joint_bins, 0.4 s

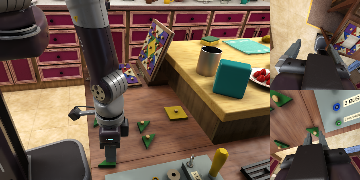R joints 58 27 69 68 0 17 -38, 239 -478 50, 0 0 -100, -34 -94 0, 26. L joints 14 37 9 104 1 28 -14, 450 282 196, 1 0 -100, 0 -100 0, 94. Torso joints 787. Base. Camera 132 -820 502, 37 74 -55, 91 -42 5

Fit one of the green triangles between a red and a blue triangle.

128 144 128 118 128 122 128 71 128 129 127 129 128 127 128 255 129 128 128 128
